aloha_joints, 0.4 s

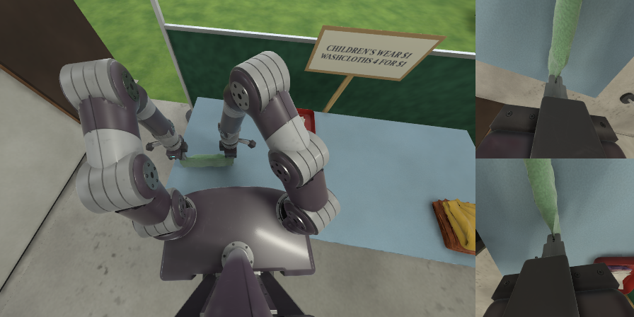R joints -36 39 4 120 0 16 -53, 339 17 145, 0 0 -100, 100 0 0, 2. L joints 11 12 43 111 0 14 -101, 337 244 146, 0 0 -100, -100 1 0, 3. Torso joints 741. Base. Camera 2 -1 836, 42 -1 -91, -3 -100 0
[0.194, 0.207, 0.749, 1.942, -0.004, 0.241, -1.771, 0.03, -0.636, 0.688, 0.075, 2.095, 0.002, 0.277, -0.933, 0.02, 0.741, 0.000, 0.000, 0.000]

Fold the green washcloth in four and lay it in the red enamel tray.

[0.194, 0.208, 0.748, 1.941, -0.004, 0.241, -1.770, 0.00, -0.636, 0.688, 0.075, 2.094, 0.001, 0.277, -0.933, 0.00, 0.741, 0.000, 0.000, 0.000]
